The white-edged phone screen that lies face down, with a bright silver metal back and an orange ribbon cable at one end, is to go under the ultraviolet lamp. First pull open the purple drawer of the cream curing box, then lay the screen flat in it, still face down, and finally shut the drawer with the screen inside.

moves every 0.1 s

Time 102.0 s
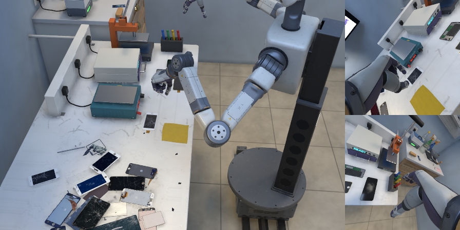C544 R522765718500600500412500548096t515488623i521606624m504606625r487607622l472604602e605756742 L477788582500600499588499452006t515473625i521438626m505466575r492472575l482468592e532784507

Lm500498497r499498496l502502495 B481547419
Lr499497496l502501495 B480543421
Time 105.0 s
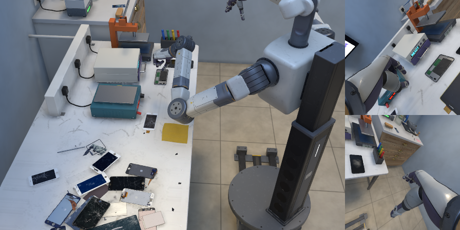C544 R572765715500600500437500578096t515488623i521606624m504606625r487607622l472604602e661756701 L472798643479598505589521459006t515473625i521438626m505465573r491467567l481466563e499796556

L490517545503484507500
L489518547503485507500
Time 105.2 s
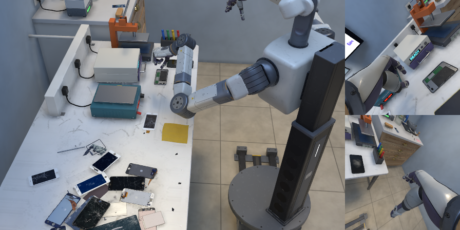C544 R572765716500600500437500578096t515488623i521606624m504606625r487607622l472604602e661756701 L470802652474597504592526470006t515473625i521438626m505465573r491467567l481466563e502797567

L487520549504485507500
L485522550504485507500
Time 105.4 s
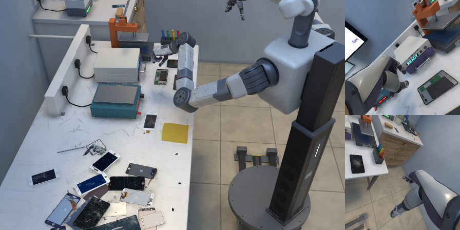C544 R572765715500600500437500578096t515488623i521606624m504606625r487607622l472604602e661756701 L467805662469595503593531480006t515473625i521438626m505465573r491467567l481466563e506796577

L485521545503487506500e519488547
L487519540503488505500
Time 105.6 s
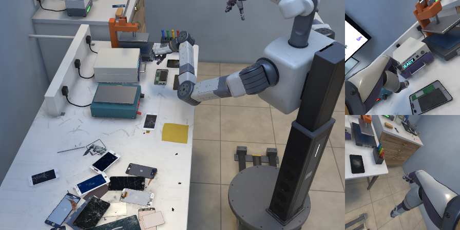C544 R572765716500600500437500578096t515488623i521606624m504606625r487607622l472604602e661756701 L464810672465594502593535490006t515473625i521438626m505465573r491467567l481466563e510794587

L490514528502491504500
L495508514
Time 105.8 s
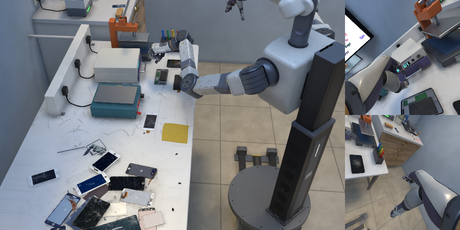C544 R572765716500600500437500578096t515488623i521606624m504606625r487607622l472604602e661756701 L462812677462593501592538496006t515473625i521438626m505465573r491467567l481466563e514791595

L497503503
L499501499501500500500
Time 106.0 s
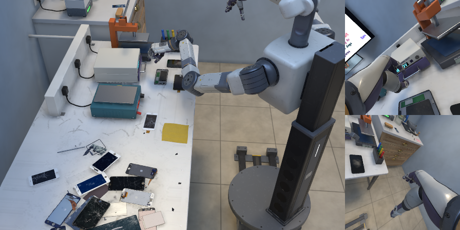C544 R572765716500600500437500578096t515488623i521606624m504606625r487607622l472604602e661756701 L461813680461592500592539498006t515473625i521438626m505465573r491467567l481466563e515790596

hold
hold
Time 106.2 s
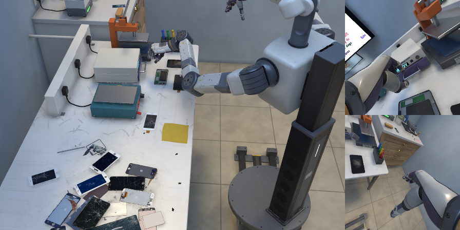C544 R572765715500600500437500578096t515488623i521606624m504606625r487607622l472604602e661756701 L461813679461592501592539498006t515473625i521438626m505465573r491467567l481466563e515791596

hold
L489509500
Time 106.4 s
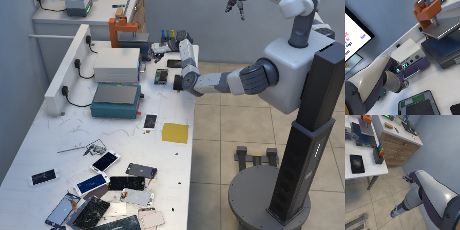C544 R572765716500600500437500578096t515488623i521606624m504606625r487607622l472604602e661756701 L461813679461592501592539498006t515473625i521438626m505465573r491467567l481466563e515791596

L479517500
L475524500
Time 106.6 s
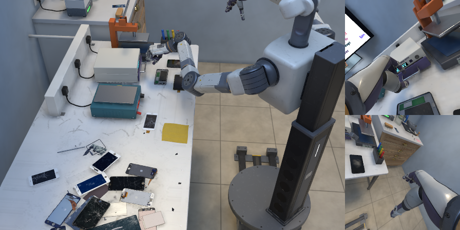C544 R572765715500600500437500578096t515488623i521606624m504606625r487607622l472604602e661756701 L457816679461592501592539498006t515473625i521438626m505465573r491467567l481466563e515790596

L480526501
L487527501
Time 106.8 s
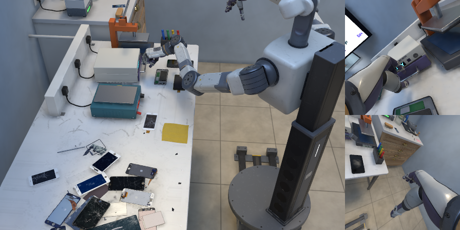C544 R572765715500600500437500578096t515488623i521606624m504606625r487607622l472604602e661756701 L453821679461592501592539498006t515473625i521438626m505465573r491467567l481466563e515790597

L496525500
L507515500
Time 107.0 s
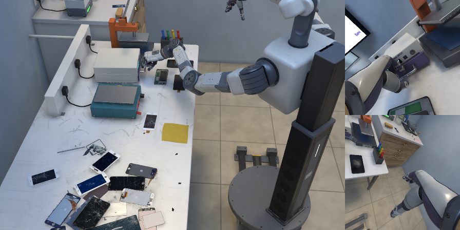C544 R572765716500600500437500578096t515488623i521606624m504606625r487607622l472604602e661756701 L451827680461592501592539498006t515473625i521438626m505465573r491467567l481466563e516791598

L517506499
L530500499
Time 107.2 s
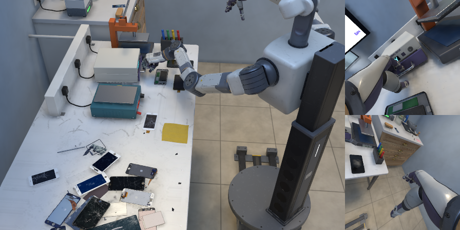C544 R572765716500600500437500578096t515488623i521606624m504606625r487607622l472604602e661756701 L454828679461592501592539498008t515473625i521434627m505465573r491467567l481466563e517792597

L540500499i500507498
L548499499i500509497e509515494
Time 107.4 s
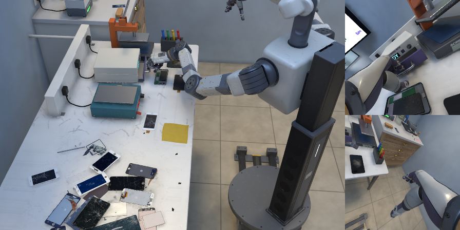C544 R572765715500600500437500578096t515488623i521606624m504606625r487607622l472604602e661756701 L462828679461592501592539498007t515473625i521436626m505465573r491467567l481466563e519796595

L551499499i500507498e510513496
L553500499i500505498
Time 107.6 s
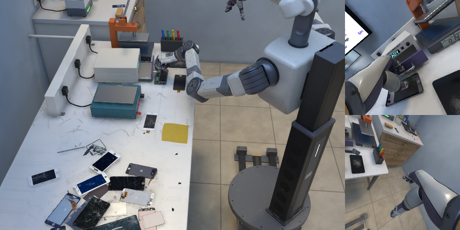C544 R572765716500600500437500578096t515488623i521606624m504606625r487607622l472604602e661756701 L472828679461592501592539498005t515473625i521440624m505465573r491467567l481466563e521799594

L553500499
L549499499
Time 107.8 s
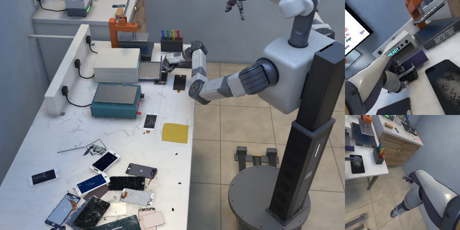C544 R572765715500600500437500578096t515488623i521606624m504606625r487607622l472604602e661756701 L483828679461592501592539498004t515473625i521442624m505465573r491467567l481466563e524802594

L544500499
L535500500
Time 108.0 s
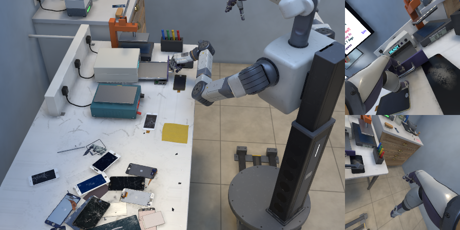C544 R572765716500600500437500578096t515488623i521606624m504606625r487607622l472604602e661756701 L492828679461592501592539498004t515473625i521442624m505465573r491467567l481466563e527804594

L525498500
L513488500
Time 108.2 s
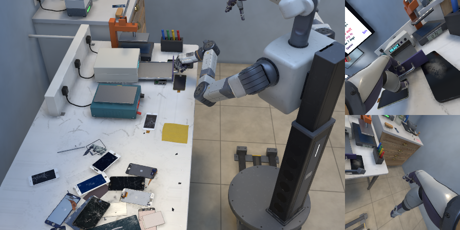C544 R572765715500600500437500578096t515488623i521606624m504606625r487607622l472604602e661756701 L498828679461592501592539498004t515473625i521442623m505465573r491467567l481466563e529805595

L503477500
L500464500500500496500e490487508
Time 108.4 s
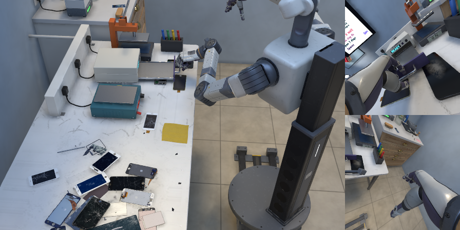C544 R572765716500600500437500578096t515488623i521606624m504606625r487607622l472604602e661756701 L499824679461592501592539498004t515473625i521443623m505465573r491467567l481466563e529804596

L500459499499500493500
L501455500500500490500
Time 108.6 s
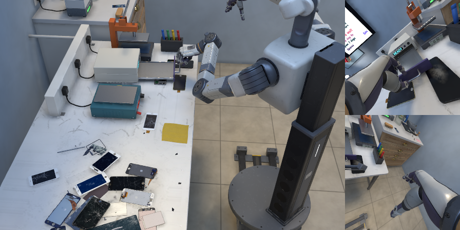C544 R572765715500600500437500578096t515488623i521606624m504606625r487607622l472604602e661756701 L499815678465594501594535498003t515473625i521443623m505465573r491467567l481466563e527801598

L503456501500500488500
L504458501500500488500e510488518
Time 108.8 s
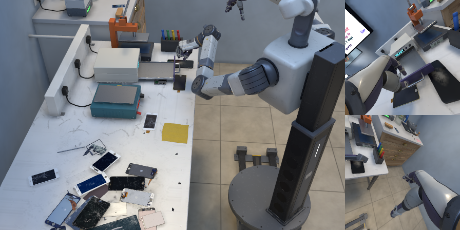C544 R572765715500600500437500578096t515488623i521606624m504606625r487607622l472604602e661756701 L500807679473596501596527498003t515473625i521443623m505465573r491467567l481466563e526797600

L504464500499500490500e526497521
L503480499499500494500e525502515
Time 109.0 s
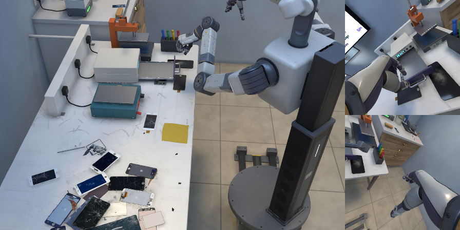C544 R572765715500600500437500578096t515488623i521606624m504606625r487607622l472604602e661756701 L501799679481598501598519498003t515473625i521443623m505465573r491467567l481466563e531796605

hold
hold
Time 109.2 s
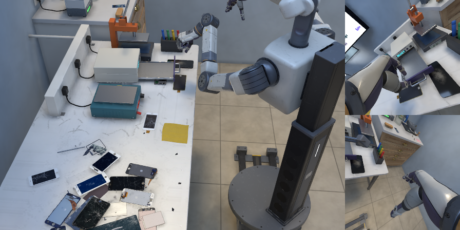C544 R572765716500600500437500578096t515488623i521606624m504606625r487607622l472604602e661756701 L502797679483598500598517498003t515473625i521443623m505465573r491467567l481466563e533797606

hold
hold
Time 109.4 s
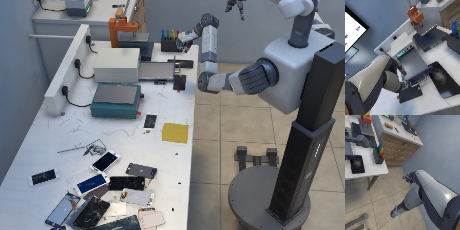C544 R572765715500600500437500578096t515488623i521606624m504606625r487607622l472604602e661756701 L501797678483598500598517498003t515473625i521443623m505465573r491467567l481466563e533797606

L500500500
hold
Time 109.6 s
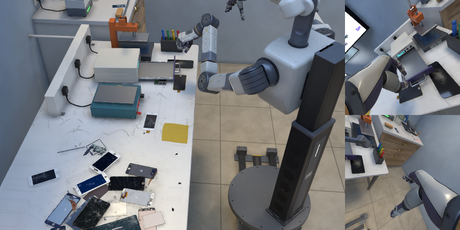C544 R572765715500600500437500578096t515488623i521606624m504606625r487607622l472604602e661756701 L502797678482598500598518498003t515473625i521443623m505465573r491467567l481466563e533797606

hold
hold
B500500505
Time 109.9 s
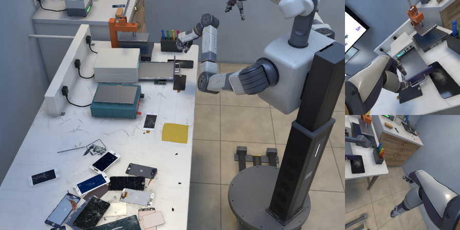C544 R572765715500600500437500578096t515488623i521606624m504606625r487607622l472604602e661756701 L501797678482598500598518498003t515473625i521443623m505465573r491467567l481466563e533797606

B499501515
B499501526
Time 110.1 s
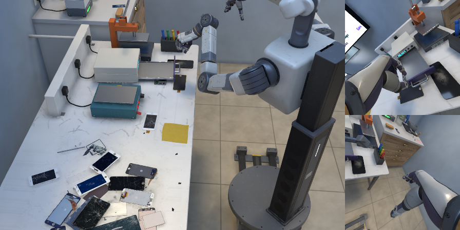C544 R570765715500600500436500577096t515488623i521606624m504606625r487607622l472604602e659756702 L500797676482598500598518499003t515473625i521443623m505465573r491467567l481466563e533797604

B498502536
B498502546
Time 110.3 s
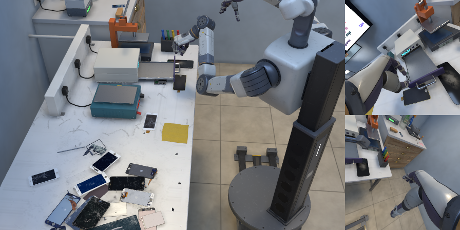C544 R562765711500600500432500574096t515488623i521606624m504606625r487607622l472604602e652756703 L494797670482598499598518504003t515473625i521443623m505465573r491467567l481466563e531797599

B497503555
B497504563
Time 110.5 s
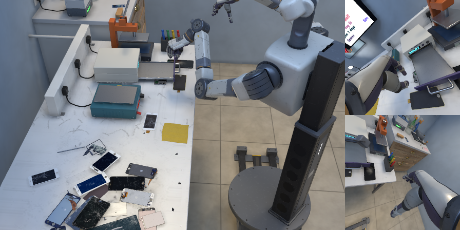C544 R552765705500600500427500568096t515488623i521606624m504606625r487607622l472604602e641756704 L487797659482598498598518512003t515473625i521443623m505465573r491467567l481466563e529797591

B497505570
B496505575
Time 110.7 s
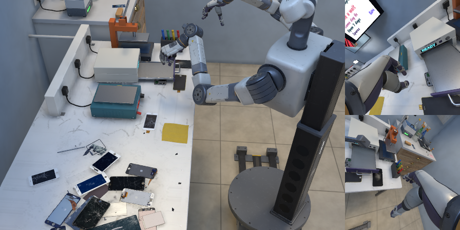C544 R541765699500600500422500563096t515488623i521606624m504606625r487607622l472604602e628756704 L480797648483598497597518519003t515473625i521443623m505465573r491467567l481466563e526797580

B496505580
B497506582
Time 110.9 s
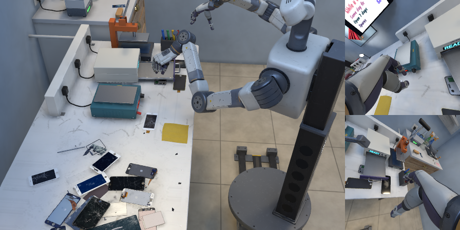C544 R523765684500600500414500551096t515488623i521606624m504606625r487607622l472604602e612756702 L470797625483598494593518532003t515473625i521443623m505465573r491467567l481466563e525797568

B497506583
B497506583
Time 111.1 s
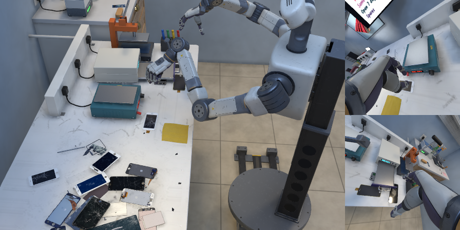C544 R509765670500600500408500540096t515488623i521606624m504606625r487607622l472604602e595756698 L464797604484598492588518543003t515473625i521443623m505465573r491467567l481466563e525797555

B498506582
B499506579
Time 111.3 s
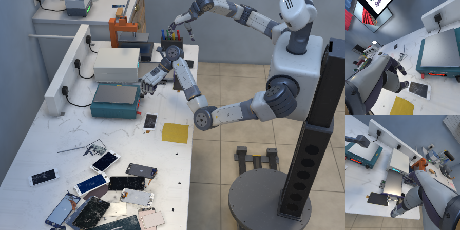C544 R497765654500600500404500529096t515488623i521606624m504606625r487607622l472604602e578756692 L460797583485598491582518554003t515473625i521443623m505465573r491467567l481466563e527797541

B499505573
B499505567
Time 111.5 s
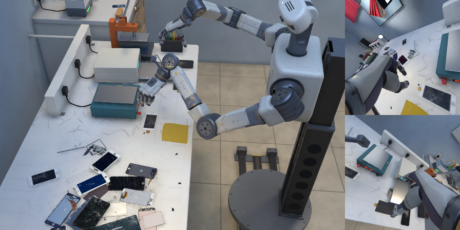C544 R487765638500600500402500518096t515488623i521606624m504606625r487607622l472604602e564756686 L458797564486598489576517563003t515473625i521443623m505465573r491467567l481466563e530797530

B500505560
B500504552
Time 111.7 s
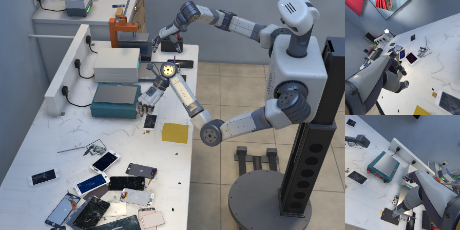C544 R481765625500600500400500509096t515488623i521606624m504606625r487607622l472604602e553756679 L458797548487598488570518569003t515473625i521443623m505465573r491467567l481466563e533797520

B499503543
B500502533
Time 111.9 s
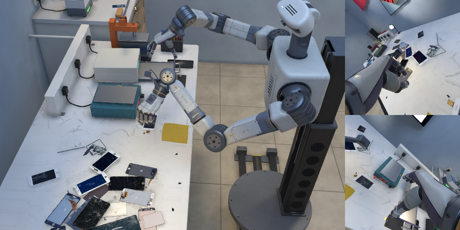C544 R477765614500600500400500503096t515488623i521606624m504606625r487607622l472604602e545756673 L459797536488598487565517574003t515473625i521443623m505465573r491467567l481466563e536797514

B501502522
B500501511
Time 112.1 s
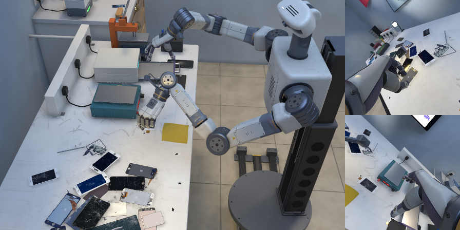C544 R475765609500600500400500499096t515488623i521606624m504606625r487607622l472604602e541756670 L460797530489598487563518576003t515473625i521443623m505465573r491467567l481466563e537797510

hold
hold
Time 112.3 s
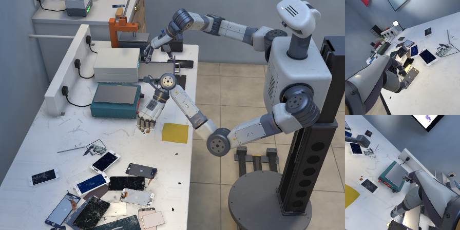C544 R474765607500600500400500498096t515488623i521606624m504606625r487607622l472604602e540756669 L460797529489598486562518576003t515473625i521443623m505465573r491467567l481466563e537797510

hold
hold
